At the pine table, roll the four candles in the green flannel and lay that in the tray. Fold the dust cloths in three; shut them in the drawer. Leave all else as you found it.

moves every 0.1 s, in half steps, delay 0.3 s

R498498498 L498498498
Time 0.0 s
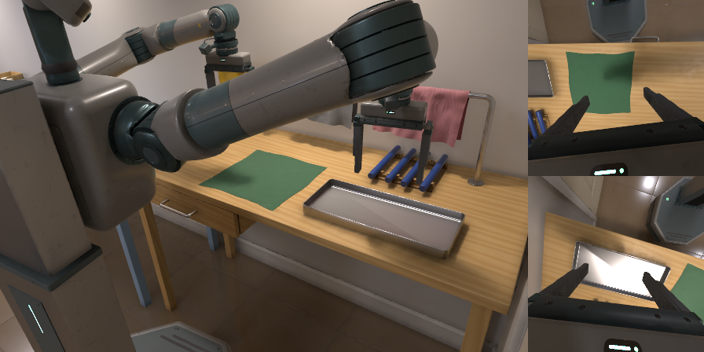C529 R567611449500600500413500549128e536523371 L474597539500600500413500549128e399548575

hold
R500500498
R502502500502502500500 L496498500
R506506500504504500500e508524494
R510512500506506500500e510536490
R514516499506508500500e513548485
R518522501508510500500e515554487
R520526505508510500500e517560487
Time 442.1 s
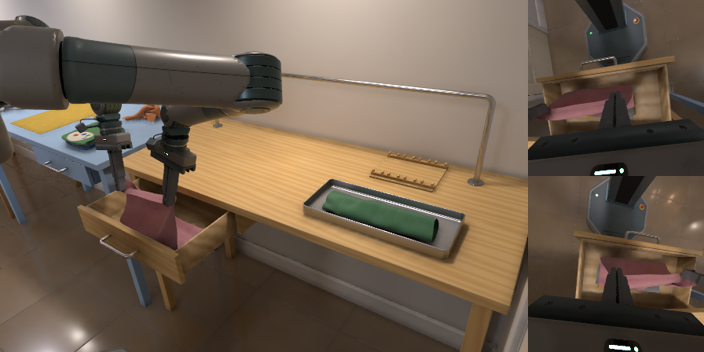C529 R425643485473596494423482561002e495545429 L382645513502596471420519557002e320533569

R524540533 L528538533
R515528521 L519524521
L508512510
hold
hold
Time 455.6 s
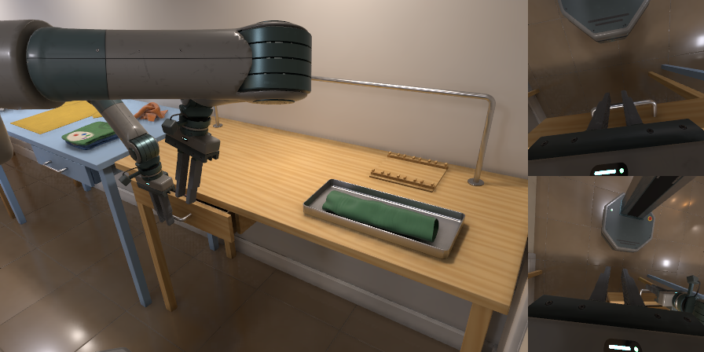C529 R446620453473596495423482561026e504528386 L412676513505600504421502561026e354558550

L517494519
L515494517
hold
hold
hold
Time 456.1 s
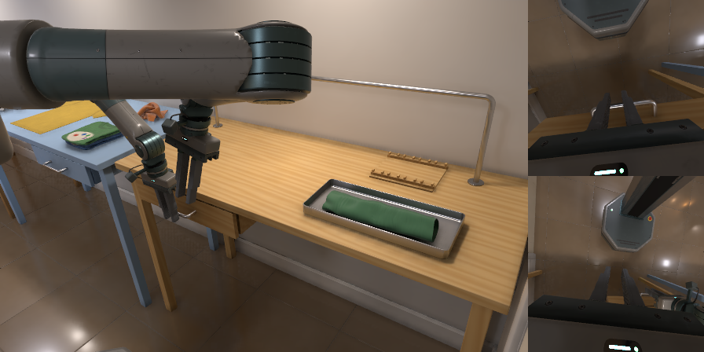C529 R446620453473596495423482561026e504528386 L415676517505600504421502561026e354557550

hold
L508496508
L510496510
L511496514
L513496515
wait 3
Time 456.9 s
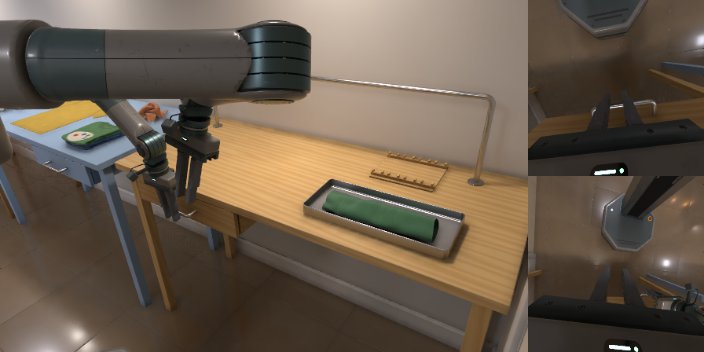C529 R446620453473596495423482561026e504528386 L415676517505600503421502561026e355557550

R498498502500500500540 L506494506502502496540
R498498500500500500540 L498494496504502496540
R498498500500500500539 L481494481504502498540
L459492470504502500515
L450488452
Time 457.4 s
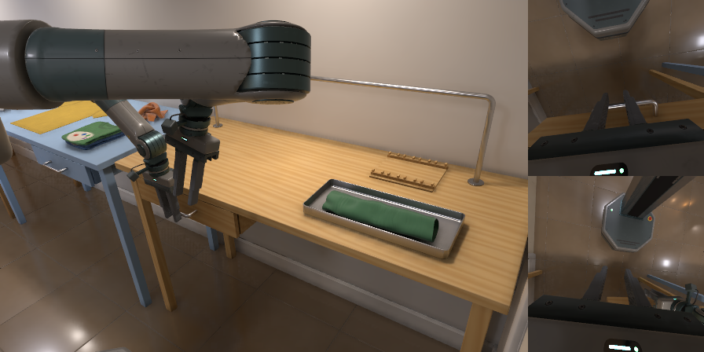C529 R446620453473596495423482561056e504528386 L417676516506600502421503561049e355557550

L446478453
L440460463
L433440475e471462529
L427424487e462448538
L424416496e454440542
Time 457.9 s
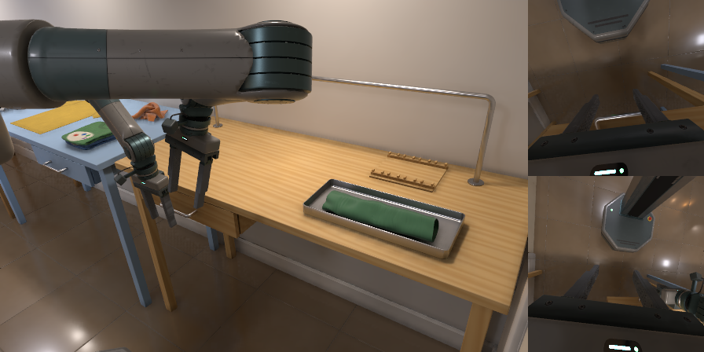C529 R446620453473596495423482561080e504528386 L408674510506600504421502562080e352557551

L424414504496500500500e442438545
L422412508494500502500e436434545
L422414510490498502500e428432544
L421414514486498503500
L421416518482500503500
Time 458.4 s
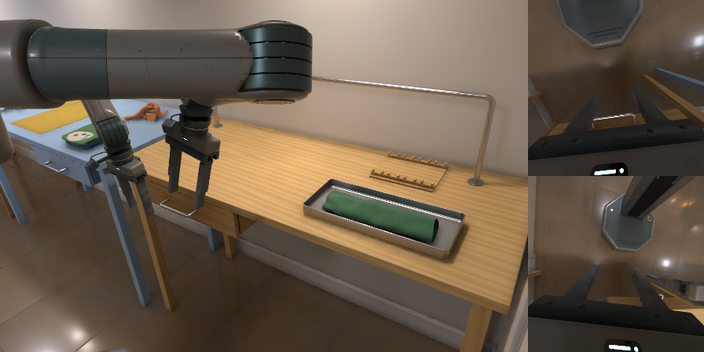C529 R446620453473596495423482561080e504528386 L394658508506600504421503562080e344547559

R498498500 L421418522478500503500
L421418524476500503500
L421418524474500503500
L421418524474500503500e365444517
L423420524474500503500e360462509
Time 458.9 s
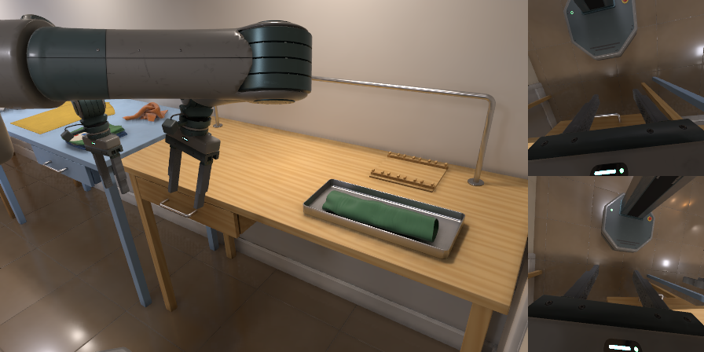C529 R447620453473596495423481561080e504528386 L378640511505600493421508561080e325533568

L433432519476498503500
L447446515482500503500
L468468508
hold
L496496500498500502500
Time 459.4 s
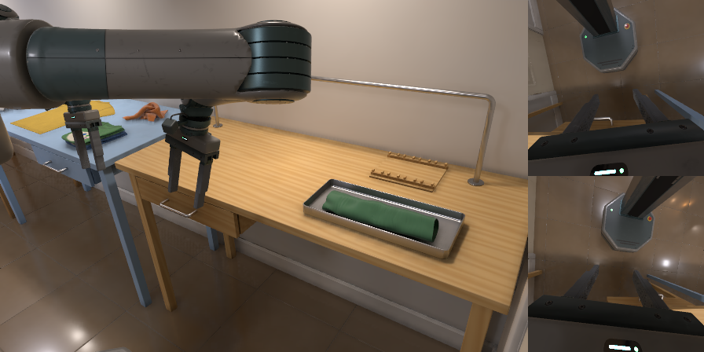C529 R446619453473596495423482561080e504528386 L363624516504597475420518558080e297521571

L498498500
hold
hold
hold
hold
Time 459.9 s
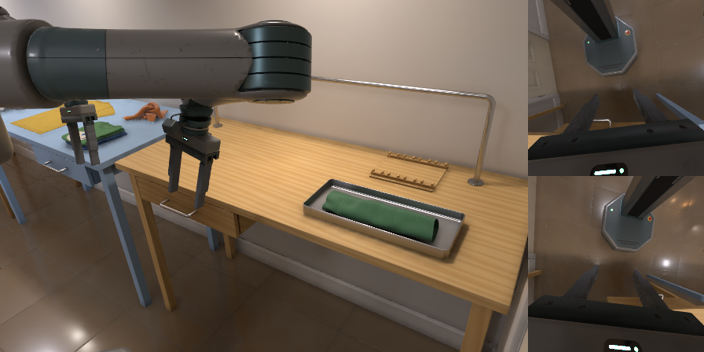C529 R447620453473596495423482561080e504528386 L360622517502596472420519557080e290519570

hold
hold
hold
hold
hold
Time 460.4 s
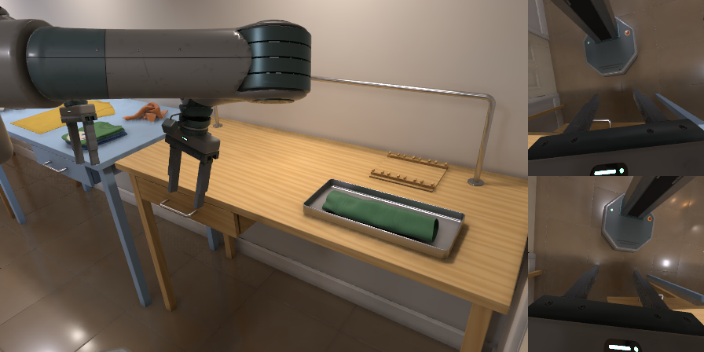C529 R446620453473596495423482561080e504528386 L360622517502596472420519557080e290519570

hold
hold
hold
hold
hold
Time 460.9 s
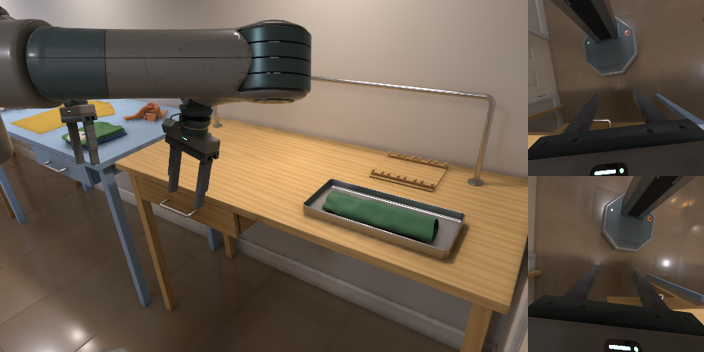C529 R446620453473596495423482561080e504528386 L360622517502596472420519557080e290519570

done
